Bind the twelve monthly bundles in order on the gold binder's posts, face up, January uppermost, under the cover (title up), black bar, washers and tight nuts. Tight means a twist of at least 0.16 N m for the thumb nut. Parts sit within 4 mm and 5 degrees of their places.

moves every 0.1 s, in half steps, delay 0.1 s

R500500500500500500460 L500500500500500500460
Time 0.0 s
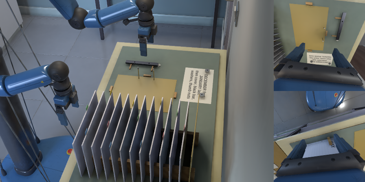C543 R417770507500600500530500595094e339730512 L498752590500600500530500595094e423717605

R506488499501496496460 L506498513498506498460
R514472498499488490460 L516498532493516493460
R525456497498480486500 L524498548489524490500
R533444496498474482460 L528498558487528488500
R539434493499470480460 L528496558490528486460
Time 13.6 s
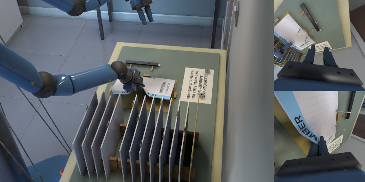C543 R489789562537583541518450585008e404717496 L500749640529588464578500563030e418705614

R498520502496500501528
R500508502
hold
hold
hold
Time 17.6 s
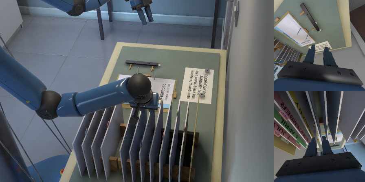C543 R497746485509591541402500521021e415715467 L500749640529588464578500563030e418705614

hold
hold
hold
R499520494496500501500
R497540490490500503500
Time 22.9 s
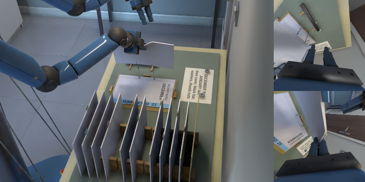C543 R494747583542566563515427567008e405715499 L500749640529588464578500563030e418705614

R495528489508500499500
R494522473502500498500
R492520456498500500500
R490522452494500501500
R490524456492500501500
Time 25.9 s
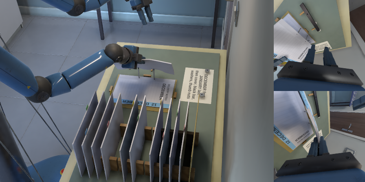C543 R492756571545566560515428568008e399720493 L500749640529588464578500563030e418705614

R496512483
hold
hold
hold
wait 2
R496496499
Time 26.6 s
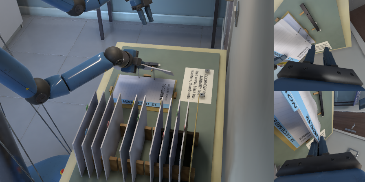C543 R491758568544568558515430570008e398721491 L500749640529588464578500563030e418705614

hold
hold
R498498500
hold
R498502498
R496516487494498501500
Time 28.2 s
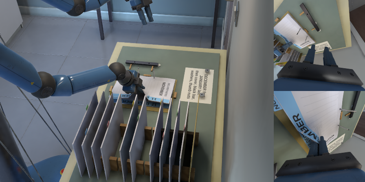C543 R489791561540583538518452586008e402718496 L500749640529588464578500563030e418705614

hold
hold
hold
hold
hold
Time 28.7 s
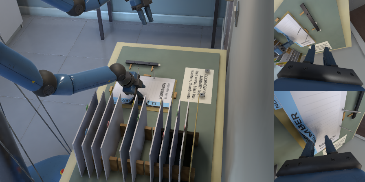C543 R489792561540584537519453586036e404717497 L500749640529588464578500563030e418705614

hold
hold
hold
R495506479488500502513
R492512458477500505500
R490504452473500504500
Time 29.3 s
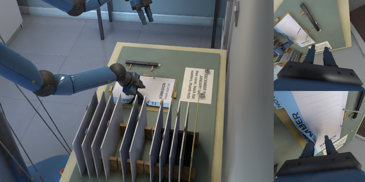C543 R489793560539585534519456588036e403717497 L500749640529588464578500563030e418705614

R490490452473500504500
R490468454475500505500
R490452458477498505472
R492442467480486501500
R497434477482474496500
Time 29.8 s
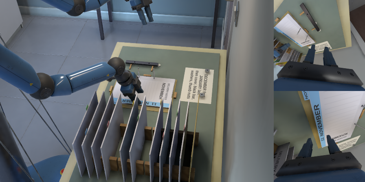C543 R486788547535593513519479596049e401719495 L500749640529588464578500563030e418705614

R500428482485466494500
R500424484489464492500
R499422480493464493500
R496424473495464493500
R492426469497462494500
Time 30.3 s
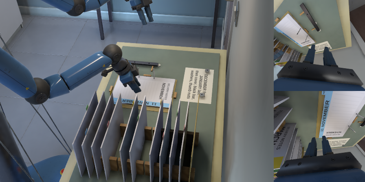C543 R486768541537592513489491599021e397721491 L500749640529588464578500563030e418705614

R489428462499462494500
R484434455499464494500
R476440450497464492500
R469448443497462492500
R462458438497462494500
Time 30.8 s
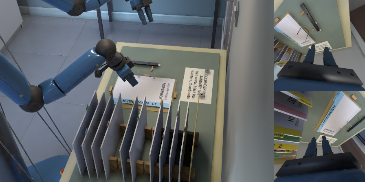C543 R481747529537589525451495587021e391725482 L500749640529588464578500563030e418705614

R454468435497464494500
R449478432497464494500
R442488434497462494500
R438496437495462493500
R435502441495464493500
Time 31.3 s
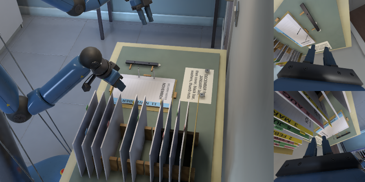C543 R469740512532588535426501567021e382728475 L500749640529588464578500563030e418705614

R435506447495464493500
R437510455493464493500
R443514462491464495500
R450518469491466495500
R461520477491468495500
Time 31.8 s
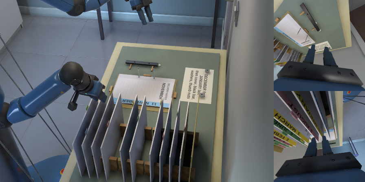C543 R451742499525588539408510537021e367730470 L500749640529588464578500563030e418705614

R478524485492480499500
R493524491492494501500
R499516496
hold
hold
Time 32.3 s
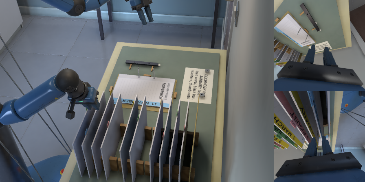C543 R446748495521591537403514522021e362730470 L500749640529588464578500563030e418705614

hold
hold
hold
R502500500
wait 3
R499520496496500501500
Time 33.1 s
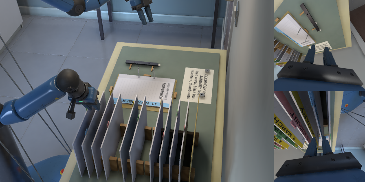C543 R446748495521591537403514522021e362730470 L500749640529588464578500563030e418705614

R497540490490500503500
R496554485486500502500
R496560485486500502500
R496550487488500502500
R497530492492500501500
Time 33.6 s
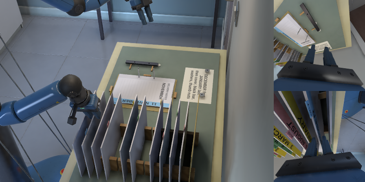C543 R446760492519594527403513521021e358729470 L500749640529588464578500563030e418705614

R501512496
R500504498
hold
R498500500500500500478
hold
R500498500
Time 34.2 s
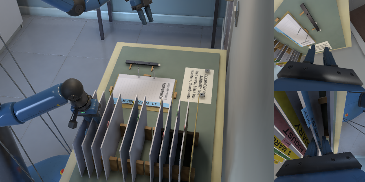C543 R445763491519595525403514520021e358729470 L500749640529588464578500563030e418705614

hold
hold
hold
hold
hold
R499478504
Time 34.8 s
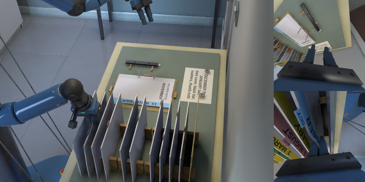C543 R445763491519595525403514520008e358729470 L500749640529588464578500563030e418705614

R501454508
R505434521506500499500
R508420533514500498500
R509412550523500495500
R511412564527502496500
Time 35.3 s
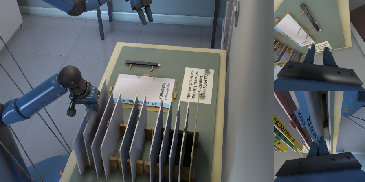C543 R447747497520593531403514521008e363730470 L500749640529588464578500563030e418705614

R516416575530506502500
R519420581531512508500
R527426582528518514500
R539432584526522516500
R549440583524526515500
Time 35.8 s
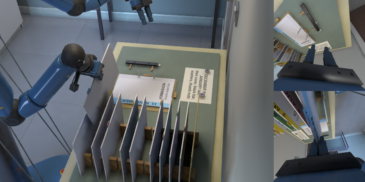C543 R453726518520583552406501535008e378729473 L500749640529588464578500563030e418705614

R555446582520528515500
R558456580518530515500
R556464578516532514500
R552474576514534516500
R548484575512534516500
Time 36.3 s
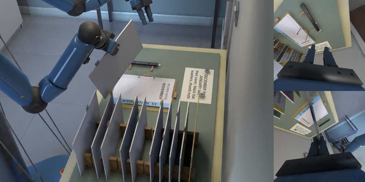C543 R468714540524576560421480558008e397723482 L500749640529588464578500563030e418705614

R543494572512532516500
R539500570514532516500
R536508565512532516500
R532516563512532516500
R530524559512534518500
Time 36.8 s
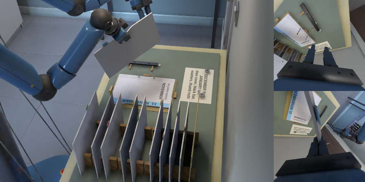C543 R479714560531574560446462575008e404718492 L500749640529588464578500563030e418705614

R531528555512534518500
R530536548512532518500
R528542544512530516500
R527548538514532516500
R526552534514532518500
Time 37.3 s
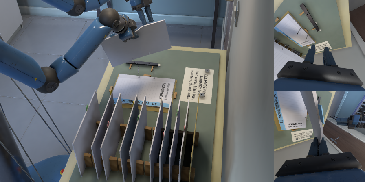C543 R487724575537573558481445581008e406715499 L500749640529588464578500563030e418705614

R525554528516530518500
R523558523516530518500
R520562517518528517500
R516560512520524515500
R511560510521516507500
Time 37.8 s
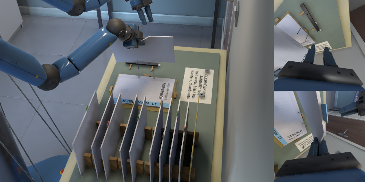C543 R493740582540570559513432572008e406714501 L500749640529588464578500563030e418705614

R505558507518506500500
R498546498512500498500
R496532485506500497500
R494526471
R492522456498500500500
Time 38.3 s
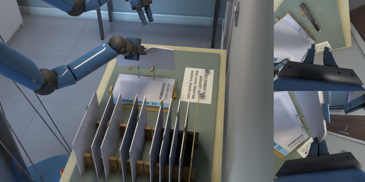C543 R493751581542564565514425565008e404716498 L500749640529588464578500563030e418705614

R490522452494500501500
R490524456492500501500
R491526462492500501500
R494524471492500503500
R496514485
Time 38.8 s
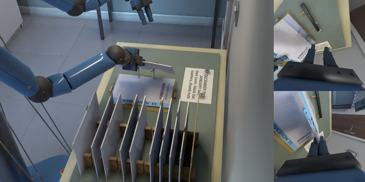C543 R491757570541568561515429569008e400720492 L500749640529588464578500563030e418705614

hold
hold
hold
R496514485494500501500
R494532473488500502500
R492546471486500502500
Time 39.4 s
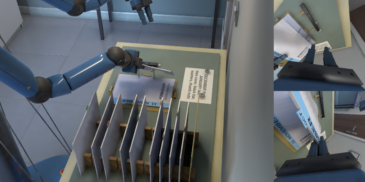C543 R491760568540571558516432572008e399720492 L500749640529588464578500563030e418705614

R494556473483500504500
R497574479481502504500
R498588488479500503500
R499584494481500504500
R500570500485500504500
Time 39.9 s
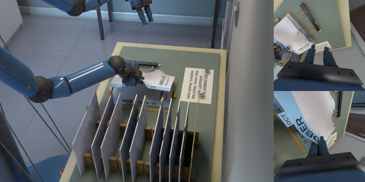C543 R489778562538580546517445582008e400719493 L500749640529588464578500563030e418705614

R500552500490500503500
R500536500494500501528
R500518502
hold
hold
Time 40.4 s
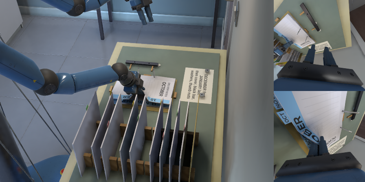C543 R489792562536585539518453586009e405716497 L500749639529588464578500563030e418705614

hold
hold
hold
hold
hold
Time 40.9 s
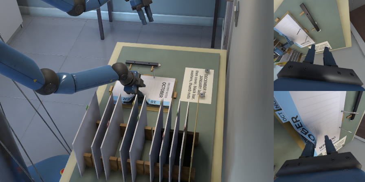C543 R489792562536585539518453586036e405716497 L500749640529588464578500563030e418705614

R495506479488500502513
R492510458475500505500
R490502452473500506500
R490490452473500506500
R490470452475502505500
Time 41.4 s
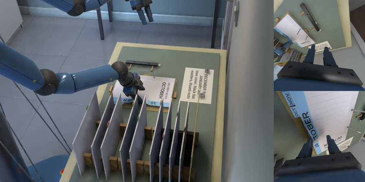C543 R488793555534590527519465592049e405716497 L500749640529588464578500563030e418705614

R492454456477498503472
R509448467482486502500
R530446476488472498500
R545444482495464495500
R555444483499462496500
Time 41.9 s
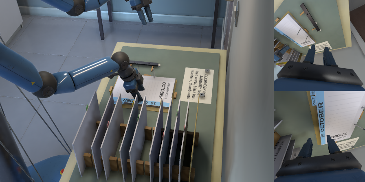C543 R490781545531594513510483598047e404717495 L500749640529588464578500563030e418705614

R559440482499464496500
R560438478501464494500
R556436471501462492500
R553434463501462492500
R548436456501462492500
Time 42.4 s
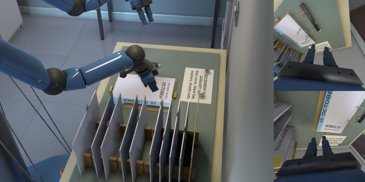C543 R505765539529593523474484595021e415711493 L500749640529588464578500563030e418705614

R545438452501464492500
R540440445499464492500
R535444438497462492500
R527452433497462494500
R518460428499464494500
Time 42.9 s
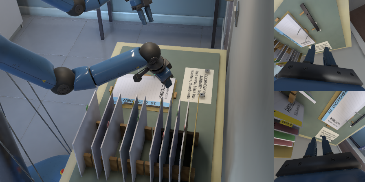C543 R517748525526591533441488580021e425705486 L500749640529588464578500563030e418705614

R509470420499464494500
R504480414497462494500
R496492411497462494500
R488500412499462494500
R483506417499462494500
